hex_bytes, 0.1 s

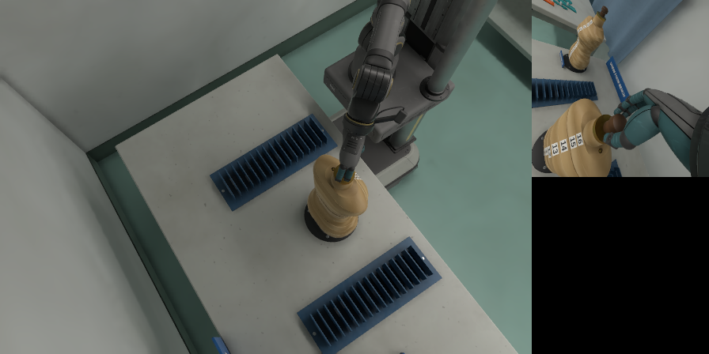R 133 900 364, 0 100 2, -40 2 -91, 34, tips 12 15 105, 19 61 106, 3 63 106. Base. Camera 1302, -6 93 36, 100 6 0

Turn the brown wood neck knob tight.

7FF7FA8018017FB58195F80680D800800800800800800800800800800
